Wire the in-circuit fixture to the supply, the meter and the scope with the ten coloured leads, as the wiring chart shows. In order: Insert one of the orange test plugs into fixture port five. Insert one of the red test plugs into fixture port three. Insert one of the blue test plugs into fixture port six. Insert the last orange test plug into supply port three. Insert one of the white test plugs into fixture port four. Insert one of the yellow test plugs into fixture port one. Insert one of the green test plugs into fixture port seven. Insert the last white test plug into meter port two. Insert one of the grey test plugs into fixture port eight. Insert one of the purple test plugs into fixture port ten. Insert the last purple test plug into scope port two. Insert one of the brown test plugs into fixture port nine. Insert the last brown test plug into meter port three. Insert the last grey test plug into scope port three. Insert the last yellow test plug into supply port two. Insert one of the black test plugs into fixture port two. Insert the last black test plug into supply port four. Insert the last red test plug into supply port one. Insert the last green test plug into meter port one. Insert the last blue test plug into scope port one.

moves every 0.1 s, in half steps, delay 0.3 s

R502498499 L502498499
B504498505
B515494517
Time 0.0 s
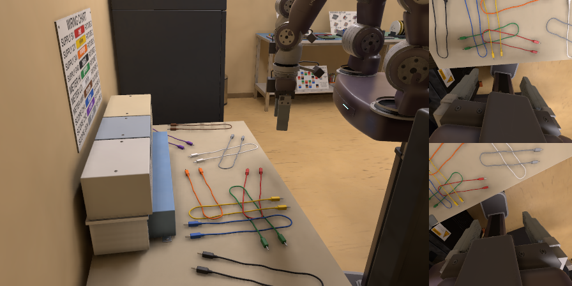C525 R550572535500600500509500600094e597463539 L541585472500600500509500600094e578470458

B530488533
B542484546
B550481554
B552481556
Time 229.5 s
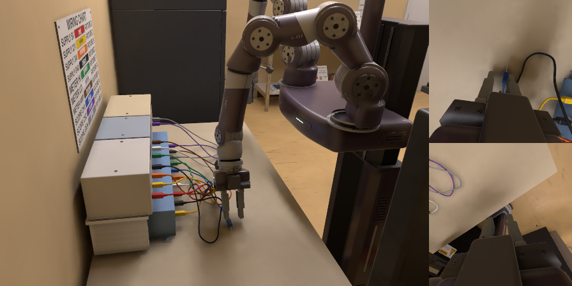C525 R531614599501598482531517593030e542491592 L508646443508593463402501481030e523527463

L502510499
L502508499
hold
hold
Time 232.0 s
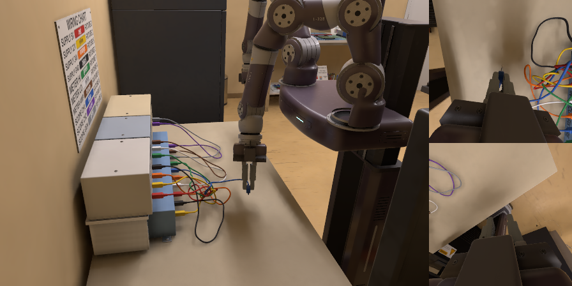C525 R532614599501598482531517593030e541490593 L521634467498595468401501510011e540515476

L457438575504542501500
L455438575504542501500
L452440574502542501500
L447450571503542503500
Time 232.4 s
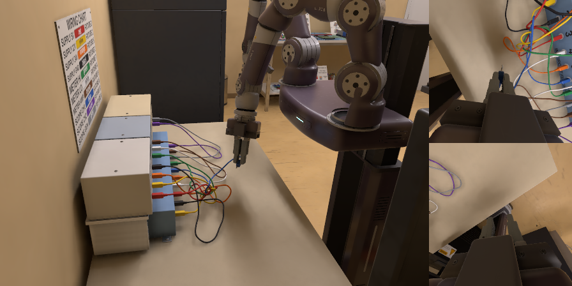C525 R532614599501598482531517593030e541490593 L512619486488596474410500543011e546503483

L444462566501540504500
L436476560501538504500
L431488557499536504500
L428496554500534506500
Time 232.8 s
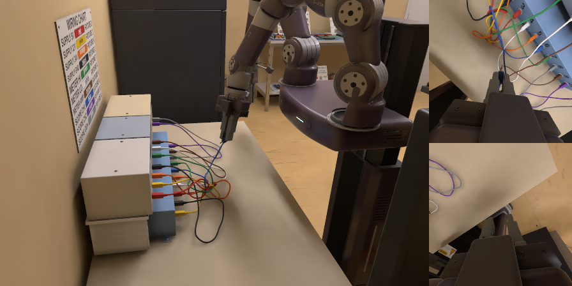C525 R532614599501598482531517593030e541490593 L502609500481596480425499566011e547499486

L427500552500534506500
L425500552498536507500
L427500552498534509500
L427500550498534509500
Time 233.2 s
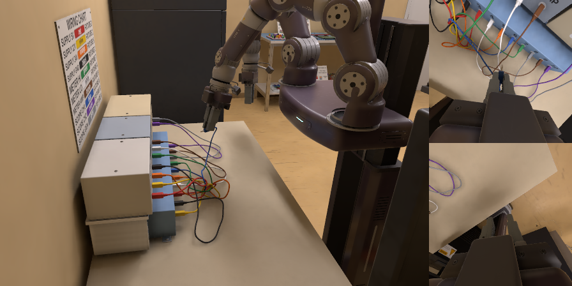C525 R532614599501598482531517593030e541490593 L485607514473595485448498585011e540504492

L428502545496532507500
L432510538498526507500
L435516529498520507500
L442522514500514506500
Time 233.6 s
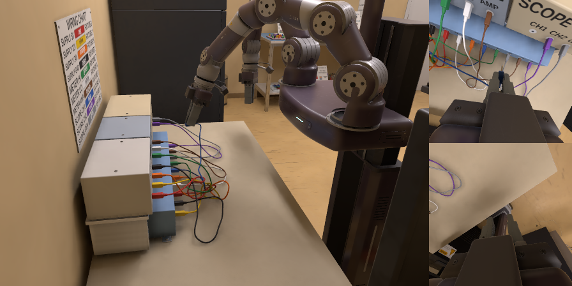C525 R532614599501598482531517593030e541490593 L469608525466593490471500596011e533513497

L449524502501508504500
L459520493
L469516492
L477508494
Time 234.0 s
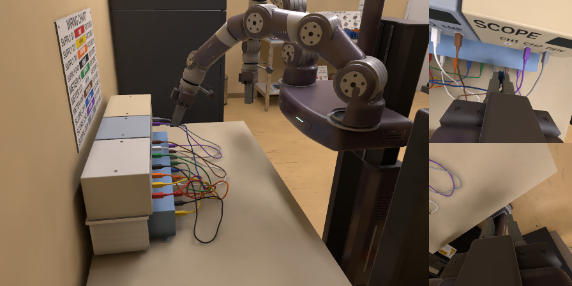C525 R531614599501598482531517593030e541490593 L458612529463592493482501598011e528521499

L488502495
L497498497
hold
hold
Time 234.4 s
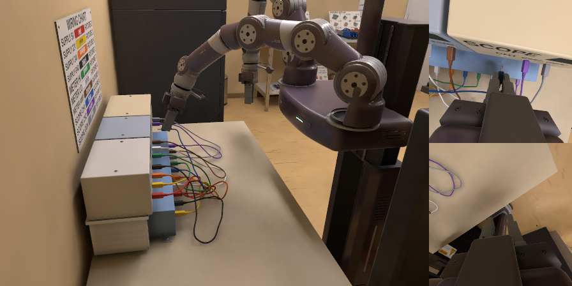C525 R531614599501598482531517593030e541490593 L451615528462592493483500598011e524529498

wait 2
L496496499501498502500
L489494499499498504500
L487496499
L489498497
L486498496
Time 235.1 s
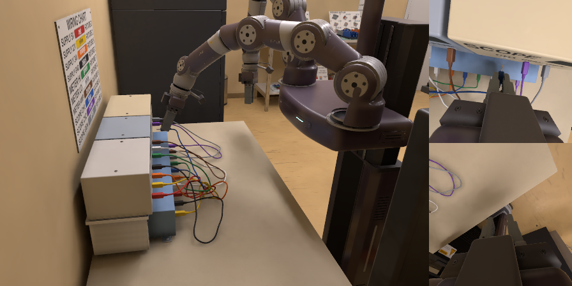C525 R532614599501598482531517593030e541490593 L450615528461592493482500598011e523530498

L486498496
L486498496
L484496496
L480496495
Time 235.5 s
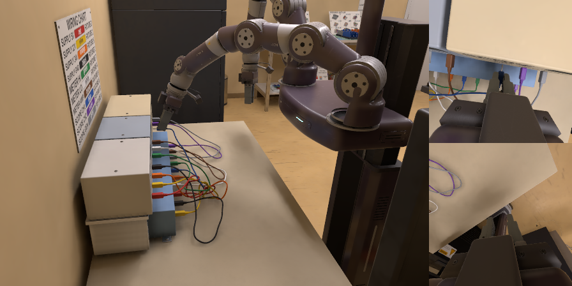C525 R531614599501598482531517593030e541490593 L447615528461592492482501598011e522532498

L480496495
L477496494
L476496494
L482496495
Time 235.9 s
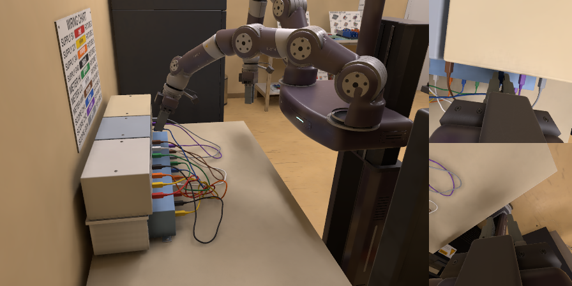C525 R532614599501598482531517593030e541490593 L444615527462592492482501598011e520535498

L482496497502500506500
L491496496
L498496499
L499496498
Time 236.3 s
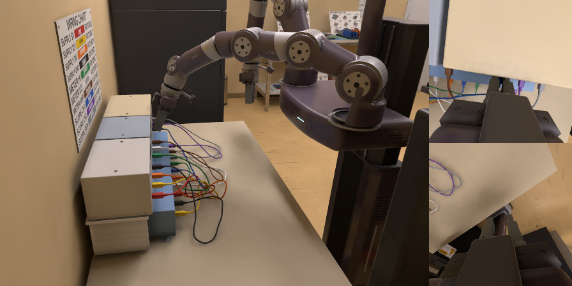C525 R532614599501598482531517593030e541490593 L443615527463592492482501598011e519537497

hold
hold
hold
L501498498499500502519
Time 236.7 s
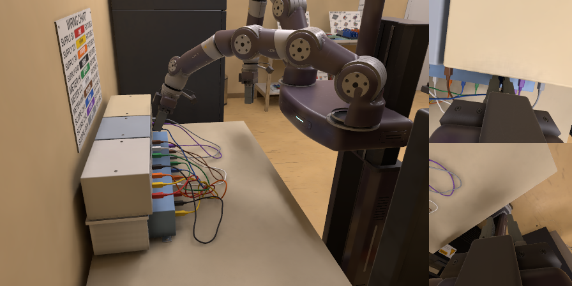C525 R531614599501598482531517593030e541490593 L443615527461592493482500598011e520535497

L503500495
hold
hold
hold
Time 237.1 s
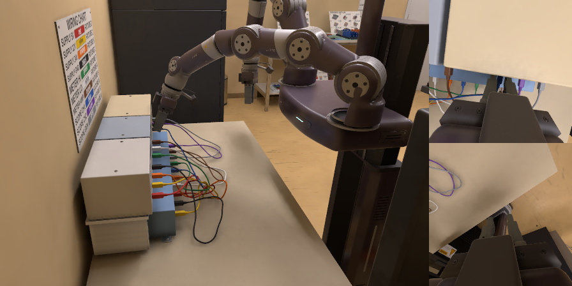C525 R531614599501598482531517593030e541490593 L443615527461592493482500598030e520535497

hold
hold
L506492500
L513486501
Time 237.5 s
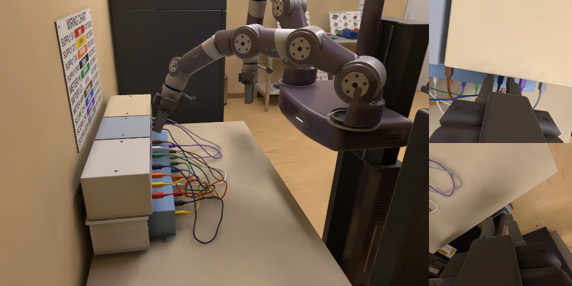C525 R532614599501598482531517593030e541490593 L443615527460591492482500598030e520534497

L521474502
L532462503
L545448506
L554438508
L563434511
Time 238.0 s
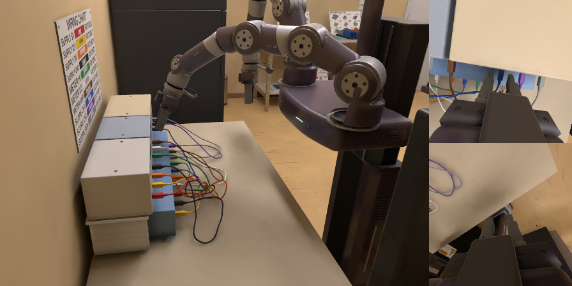C525 R531614599501598482531517593030e541490593 L445612527460591493482500598030e522531498

L572434513
L582440516
L588448517501500496500
L594456517
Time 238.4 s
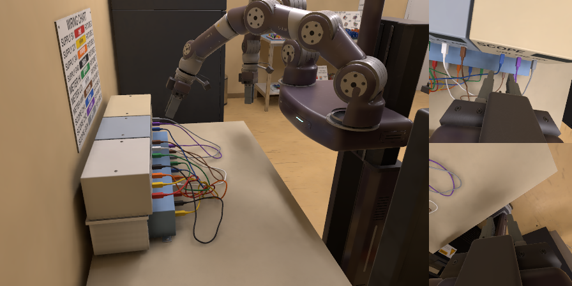C525 R532614599501598482531517593030e541490593 L458598530459591493482500598030e533512497

L595464519
L586470517
L571476515
L549484511
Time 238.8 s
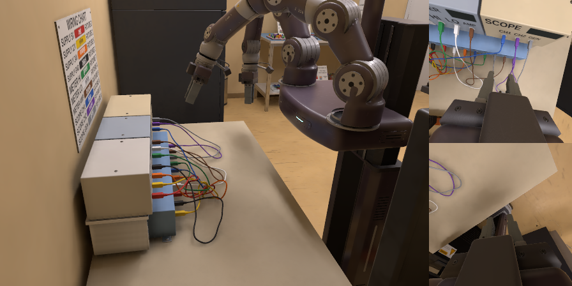C525 R532614599501598482531517593030e541490593 L475589533460592494483499598030e542502496

L531490506
L516494500
hold
hold
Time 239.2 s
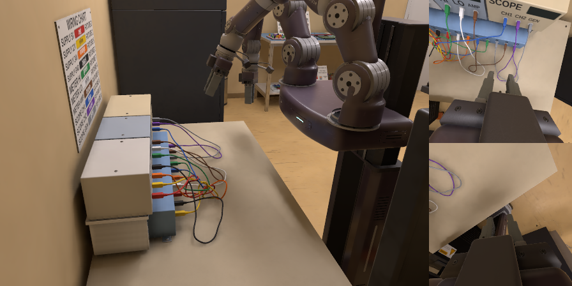C525 R532614599501598482531517593030e541490593 L490584537461592494482499598030e552495496

hold
hold
hold
hold
